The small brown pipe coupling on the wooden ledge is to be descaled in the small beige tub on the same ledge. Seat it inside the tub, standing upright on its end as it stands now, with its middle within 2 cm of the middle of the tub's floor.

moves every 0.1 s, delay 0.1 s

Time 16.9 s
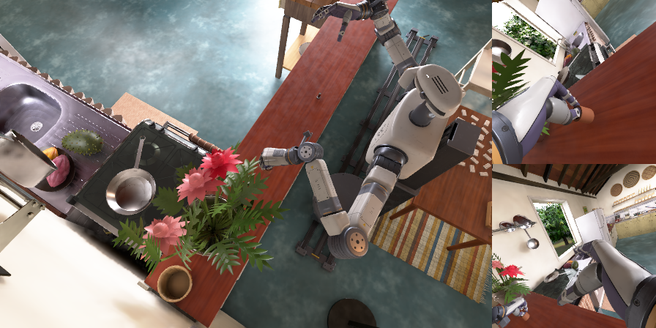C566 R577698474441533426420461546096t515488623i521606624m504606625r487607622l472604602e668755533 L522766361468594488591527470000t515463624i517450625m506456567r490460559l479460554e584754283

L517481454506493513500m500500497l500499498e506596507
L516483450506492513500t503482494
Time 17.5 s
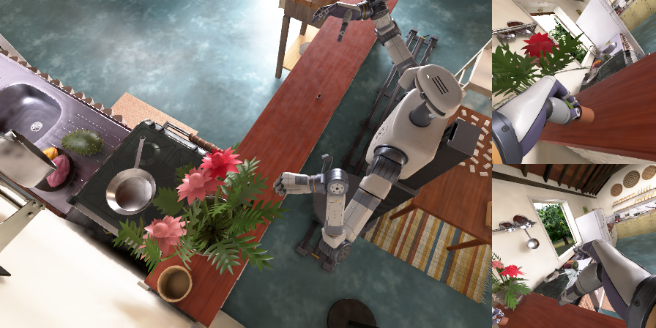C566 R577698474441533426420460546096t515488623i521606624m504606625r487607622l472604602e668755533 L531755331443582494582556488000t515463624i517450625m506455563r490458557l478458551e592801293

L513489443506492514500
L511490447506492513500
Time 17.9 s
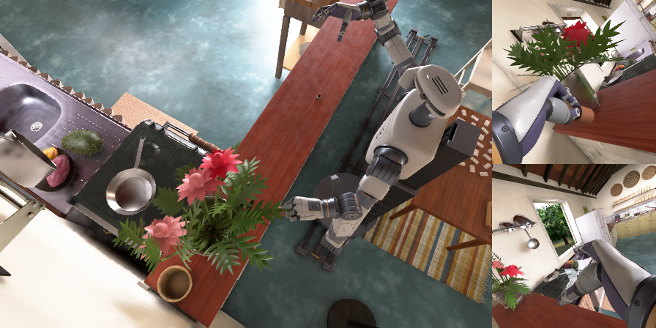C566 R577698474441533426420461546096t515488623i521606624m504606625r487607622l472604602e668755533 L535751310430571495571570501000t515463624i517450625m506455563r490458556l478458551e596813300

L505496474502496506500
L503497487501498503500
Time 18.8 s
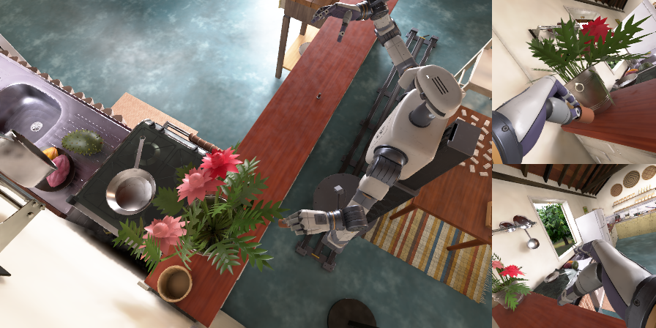C566 R576698473441532426421460546096t515488623i521606624m504606625r487607622l472604602e665755529 L536749302426567494567574505000t515463624i517450625m506455563r490458556l478458551e595816298

B500552500
L497503495 B500560500
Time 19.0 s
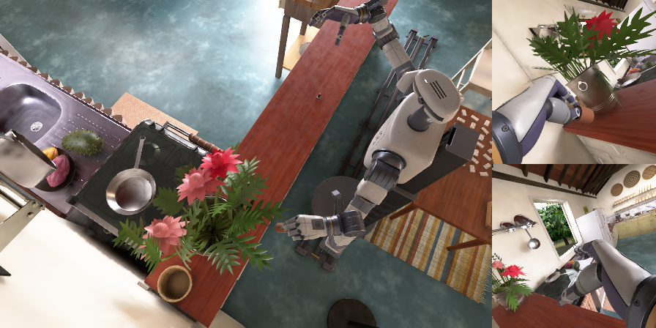C566 R571698464441532426420461546096t515488623i521606624m504606625r487607622l472604602e660755521 L531749294426567494567574505000t515463624i517450625m506455563r490458556l478458551e590816289

B500565500
B500565500
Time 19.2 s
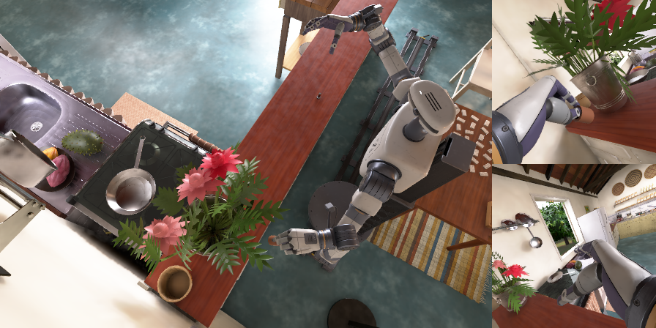C566 R564698453441533426420461546096t515488623i521606624m504606625r487607622l472604602e653755509 L524749282426567494567574505000t515463624i517450625m506455563r490458556l478458551e583816278

B500563500
B500556500
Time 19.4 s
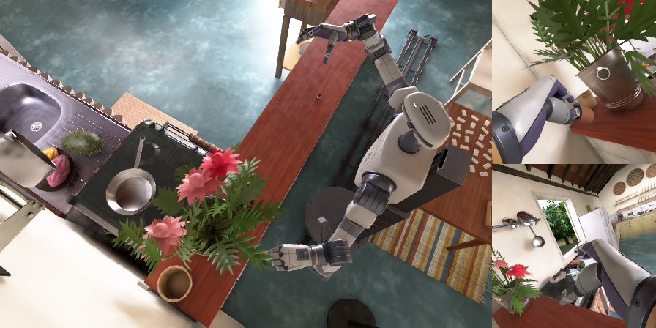C566 R557698441441533426420461546096t515488623i521606624m504606625r487607622l472604602e646755498 L517750270426567494567574505000t515463624i517450625m506455563r490458556l478458551e576816266

B500545500
hold
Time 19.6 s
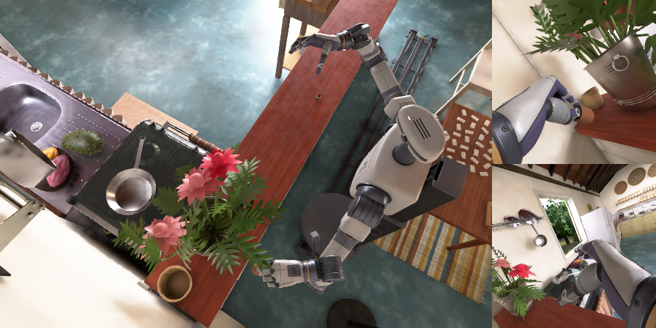C566 R551698430441533426420461546096t515488623i521606624m504606625r487607622l472604602e641755489 L511750260426567494567574505000t515463624i517450625m506455563r490458556l478458551e571816257

hold
hold
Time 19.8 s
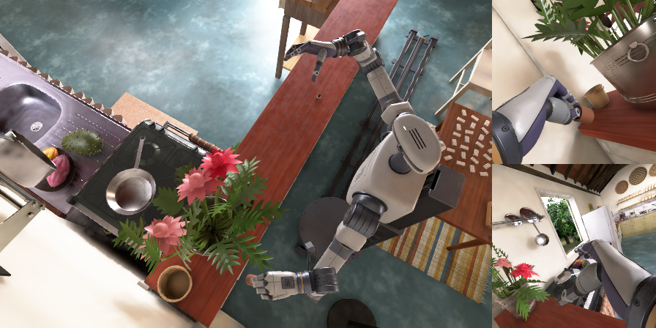C566 R548698425441534426420461545096t515488623i521606624m504606625r487607622l472604602e640755488 L508751255427568495568573506000t515463624i517450625m506455563r490458556l478458551e570816256

hold
hold
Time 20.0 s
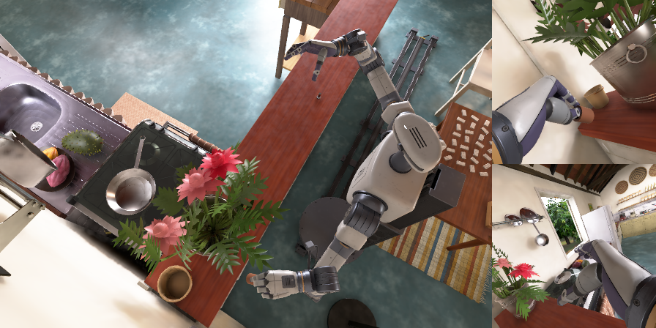C566 R550698430441532426421460546096t515488623i521606624m504606625r487607622l472604602e641755488 L510749259426567494567574505000t515463624i517450625m506455563r490458556l478458551e571816257

hold
hold
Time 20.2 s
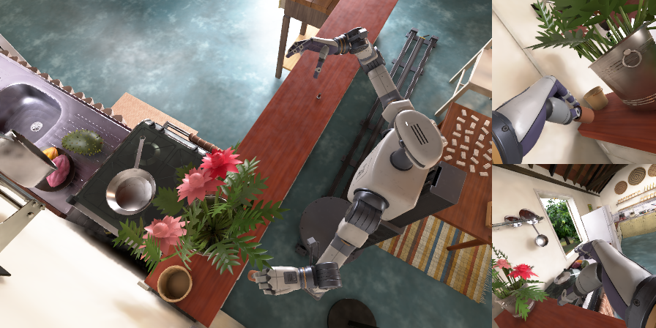C566 R550698429441533426420460546096t515488623i521606624m504606625r487607622l472604602e641755488 L510749258426567494567574505000t515463624i517450625m506455563r490458556l478458551e571816257

hold
hold
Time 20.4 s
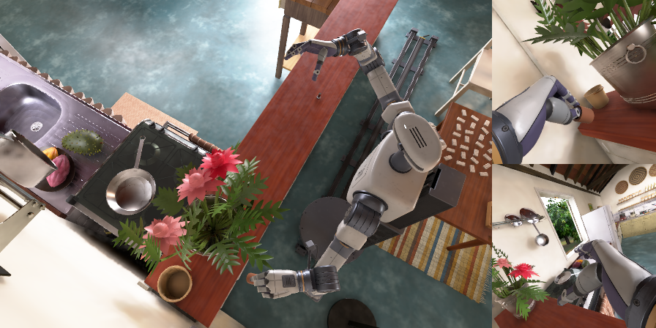C566 R549698428441533426420461546096t515488623i521606624m504606625r487607622l472604602e641755488 L509750257426567494567574505000t515463624i517450625m506455563r490458556l478458551e571816256

hold
Lt504482493r500499500
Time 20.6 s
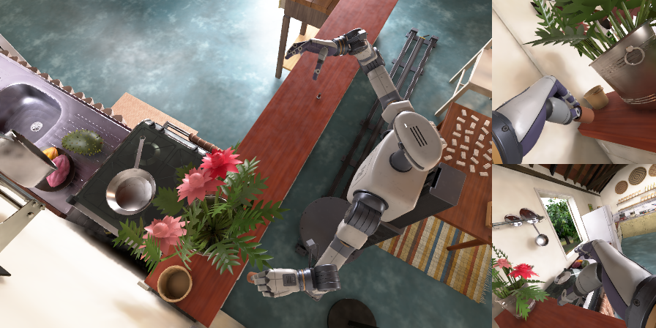C566 R550698429441533426420461546096t515488623i521606624m504606625r487607622l472604602e641755488 L510749258426567494567574505000t515463624i517450625m506455563r490458556l478458551e571816256

hold
hold
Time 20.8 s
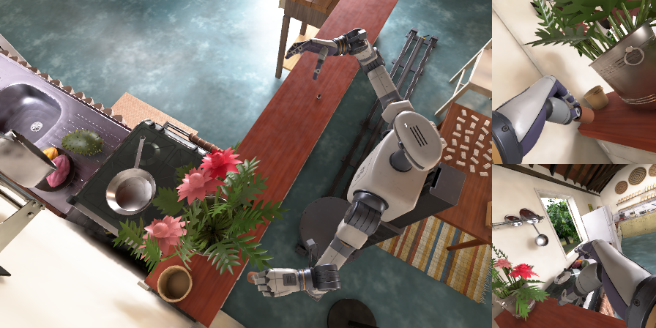C566 R549698428441533426420460546096t515488623i521606624m504606625r487607622l472604602e641755488 L510749258426567494567574505000t515463624i517450625m506455563r490457556l478458551e571816256

L492499498500501500500
L481499495499502500500t503488496i502511496
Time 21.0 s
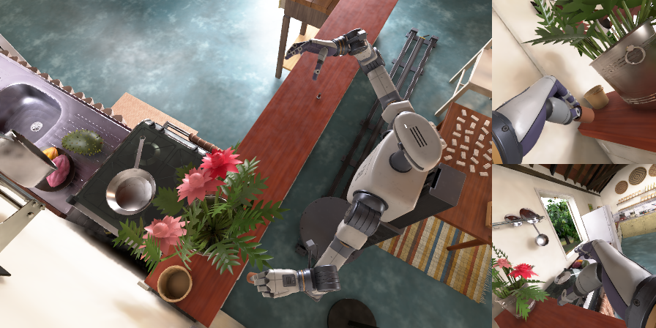C566 R550698428441533426420461546096t515488623i521606624m504606625r487607622l472604602e641755488 L509749258426567494567574505000t515463624i517450625m506455563r490457556l478458551e570816256

L468499490499504499500t503492498i501507498
L459498487499505499500
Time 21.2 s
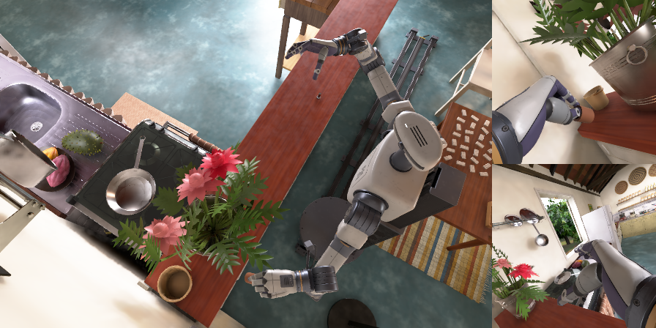C566 R550698429441533426420460546096t515488623i521606624m504606625r487607622l472604602e641755488 L505749257426568495567574503000t515463624i517449625m506455563r490457556l478458551e570814256

L453498485499506499500l500500501
L450497485498506500500t502488496i501508497
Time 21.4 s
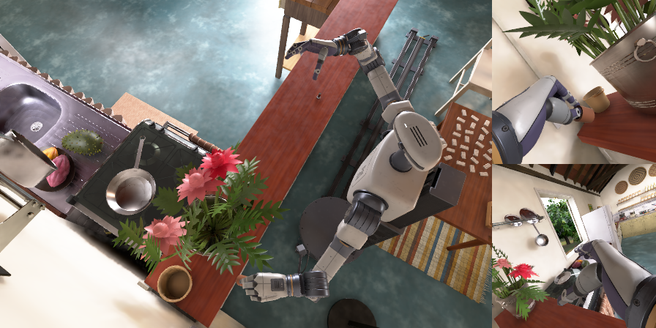C566 R550698428441533426420461546096t515488623i521606624m504606625r487607622l472604602e641755488 L496749254427568498568573501000t516464625i517450625m506455563r490457556l478458551e568812254

L450497485498506500500t502486495i501509496
L450497485498507500500t503484495i502511496l501500500
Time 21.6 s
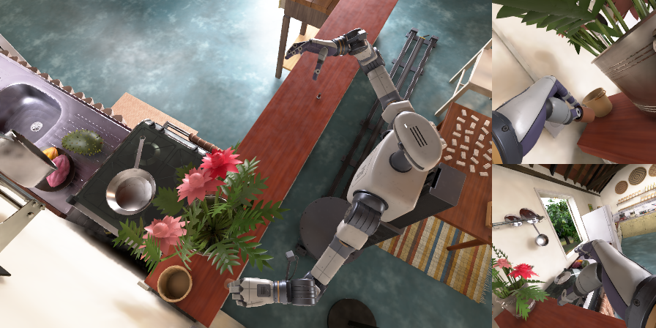C566 R550698428441533426420461546096t515488623i521606624m504606625r487607622l472604602e641755488 L486748251427569500569573496000t515464625i517451625m506455563r490457556l478458551e565808252

L450498487498508500500t503483494i502512495
L450498491498509501500t503481493i502513495
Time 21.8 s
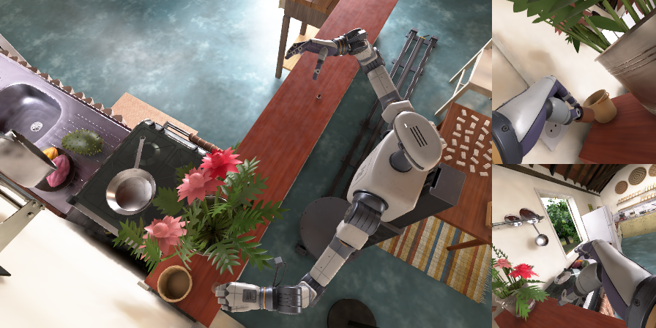C566 R550698429441533426420461546096t515488623i521606624m504606625r487607622l472604602e641755488 L476748248428569503569572492000t515464625i517451625m506455563r490457556l478458551e563803250

L453498497497510501500t503480493i503514494
L455499503495512501500t503482493i503516493
